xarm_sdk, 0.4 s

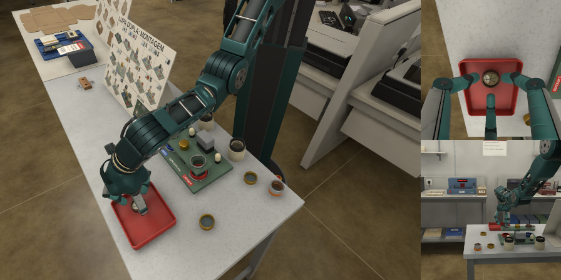R 601 -204 39, 0 0 -100, -45 89 0, 46, tips 0 -33 152, 26 15 152, -26 15 152. Base. Camera 818 76 588, -65 -23 -73, -35 94 1
arm.set_servo_cartesian([600.8, -203.8, 39.2, -179.9, -0.1, -153.1])
arm.set_gripper_position(264)
arm.move_thumb(0.0, -32.6, 151.8)
arm.move_index(26.5, 15.3, 151.7)
arm.move_middle(-26.4, 15.2, 151.6)
base.move(0.0, 0.0, 0.0)

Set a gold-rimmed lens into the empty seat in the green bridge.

arm.set_servo_cartesian([596.2, -156.6, 87.9, -180.1, -0.2, -153.1])
arm.set_gripper_position(321)
arm.move_thumb(0.0, -36.6, 152.8)
arm.move_index(31.5, 18.3, 152.7)
arm.move_middle(-30.8, 18.3, 152.6)
base.move(0.2, 0.0, 0.0)
